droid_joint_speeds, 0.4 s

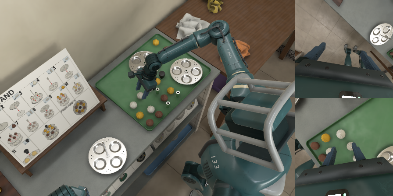R joints 101 65 -121 101 95 -51 -13, 483 -315 87, 22 22 -95, 72 -70 1, 49. L joints 112 52 -96 86 103 -101 35, 494 308 303, 0 0 -100, 0 -100 0, 110. Torso joints 398. Base. Camera 232 401 1292, 15 -49 -86, -96 -28 -1

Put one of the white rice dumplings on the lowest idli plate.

[-0.11, -0.02, 0.01, -0.22, 0.07, -0.04, -0.22, 0.55, 0.00, 0.00, 0.00, 0.01, 0.00, 0.00, 0.00, 0.00, 0.000, 0.000, 0.000, 0.000]
